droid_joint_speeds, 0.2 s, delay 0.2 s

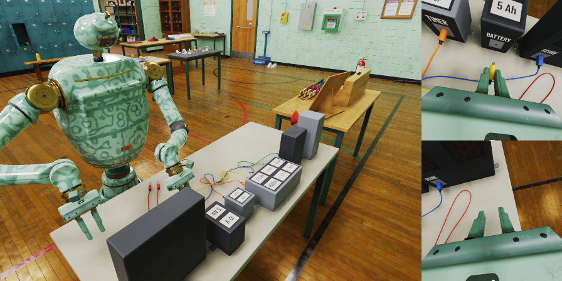R joints 29 66 -46 124 54 -77 78, 456 -318 140, 56 0 -83, 0 -100 -1, 30. L joints 39 6 -54 88 30 -97 84, 539 17 89, 59 -1 -81, 0 -100 1, 13. Torso joints 354. Base. Camera 1092 -487 754, -58 66 -47, 76 66 -1

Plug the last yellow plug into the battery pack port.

[-0.01, 0.01, 0.00, -0.01, 0.00, 0.03, -0.01, 0.73, 0.00, -0.01, 0.00, -0.01, -0.01, -0.01, 0.00, 1.00, 0.000, 0.000, -0.003, 0.00]
